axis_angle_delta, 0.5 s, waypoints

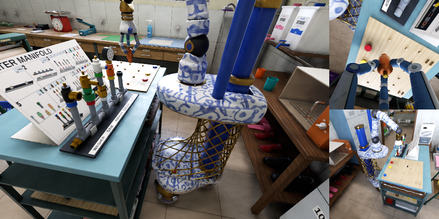R 417 -92 1004, 0 0 -100, 100 -7 0, 29, tips 0 -20 146, 20 12 146, -21 12 146. Base. Camera 99 754 1235, 9 -81 -58, -99 -16 6

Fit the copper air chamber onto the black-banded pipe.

position: -1.1 17.4 5.2; rotation: 0.01 0.06 -1.00 1.0; gripper: 1.5; thumb: 0.0 2.1 -1.1; index: -2.6 -1.5 -1.6; middle: 2.5 -1.5 -1.5
base: 0.0 0.0 0.0
